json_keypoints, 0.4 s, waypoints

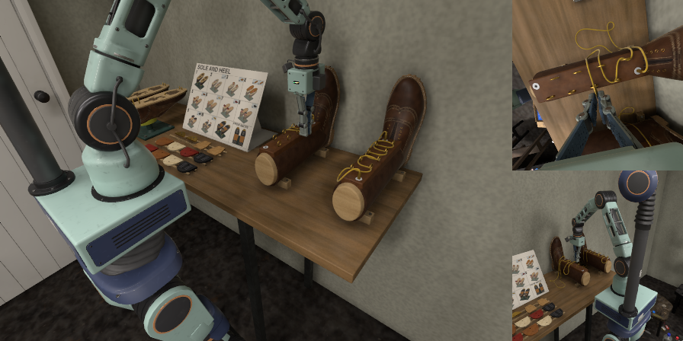R 524 -122 162, 1 1 -100, 100 0 1, 6. Base. Camera -147 -558 534, 60 59 -54, 66 -75 -8
{"arm": {"points": [522.9, -122.5, 282.3, 511.1, -121.6, 162.2, 536.8, -121.5, 162.4]}, "base": [0.0, 0.0, 0.000]}

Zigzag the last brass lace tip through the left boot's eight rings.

{"arm": {"points": [494.0, -204.2, 338.8, 488.7, -200.6, 218.6, 507.3, -207.8, 219.2]}, "base": [-0.1, 0.0, 0.000]}
